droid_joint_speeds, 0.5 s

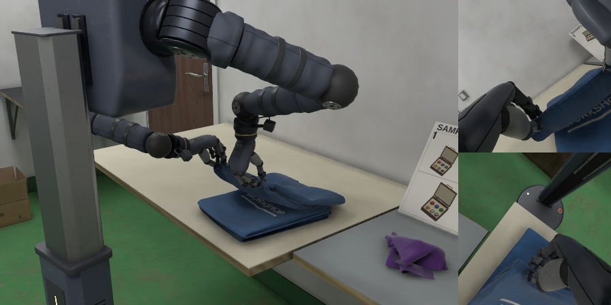R joints 62 36 -102 113 57 -75 -82, 389 -133 958, 58 -15 -80, -78 19 -60, 1, tips 16 35 124, 21 52 126, 3 50 125, -12 47 121, -28 49 109. L joints 16 35 -78 108 -55 -59 94, 433 52 959, 59 -13 -80, -78 18 -60, 3, tips 13 -33 125, 21 -51 126, 5 -53 126, -13 -48 122, -27 -49 109. Torso joints 903. Base. Camera -617 -960 1489, 69 65 -32, 68 -73 -2

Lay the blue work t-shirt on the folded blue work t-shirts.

[-0.12, -0.03, -0.07, 0.01, -0.20, 0.03, 0.13, 1.00, 0.000, 0.000, 0.000, 0.000, 0.000, 0.000, 0.000, 0.000, 0.000, 0.000, 0.000, 0.000, 0.000, 0.000, 0.000, -0.11, -0.01, -0.04, -0.11, -0.25, 0.01, 0.19, 1.00, 0.000, 0.000, 0.000, 0.000, 0.000, 0.000, 0.000, 0.000, 0.000, 0.000, 0.000, 0.000, 0.000, 0.000, 0.000, 0.000, 0.000, 0.000, 0.000]
